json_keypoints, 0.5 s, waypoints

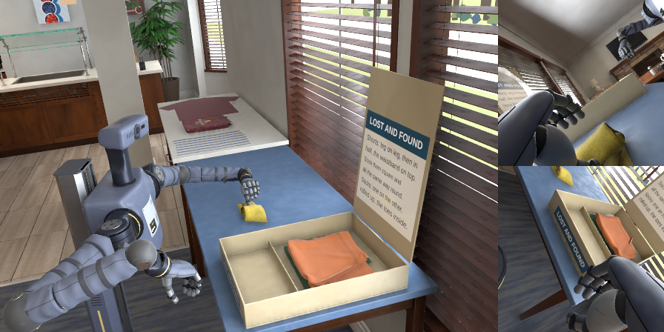R 274 -382 178, 0 0 -100, 61 79 0, 26, tips 15 26 124, 21 67 125, 4 68 125, -12 67 122, -28 70 109. L 453 379 63, 13 -77 -62, -10 61 -78, 59, tips 15 -9 124, 21 -84 125, 4 -83 125, -13 -83 122, -28 -85 109. Base. Camera 525 -1356 938, -3 93 -38, 100 0 -9
{"right": {"points": [273.1, -381.8, 297.7, 259.5, -400.2, 177.7, 287.7, -363.6, 177.8], "thumb": [15.0, 26.2, 124.2], "index": [20.8, 67.4, 125.4], "middle": [3.5, 67.6, 125.1], "ring": [-12.1, 67.4, 121.8], "little": [-27.8, 69.7, 109.1]}, "left": {"points": [438.2, 471.8, 137.1, 449.3, 403.2, 31.5, 457.5, 354.6, 93.8], "thumb": [15.1, -9.0, 123.9], "index": [20.8, -84.2, 125.2], "middle": [4.0, -82.7, 125.4], "ring": [-12.5, -83.2, 121.7], "little": [-27.7, -85.3, 109.1]}, "base": [0.0, 0.0, 0.000]}

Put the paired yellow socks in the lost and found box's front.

{"right": {"points": [273.0, -381.9, 297.6, 259.4, -400.4, 177.6, 287.6, -363.7, 177.6], "thumb": [14.9, 25.7, 124.2], "index": [20.8, 67.5, 125.4], "middle": [3.6, 68.2, 124.9], "ring": [-12.1, 67.6, 121.8], "little": [-27.8, 69.8, 109.2]}, "left": {"points": [439.2, 470.4, 185.5, 445.3, 428.9, 66.5, 454.5, 367.5, 114.1], "thumb": [15.1, -9.6, 123.9], "index": [20.8, -83.2, 125.2], "middle": [3.9, -83.4, 125.4], "ring": [-12.4, -83.8, 121.5], "little": [-27.3, -86.3, 108.8]}}
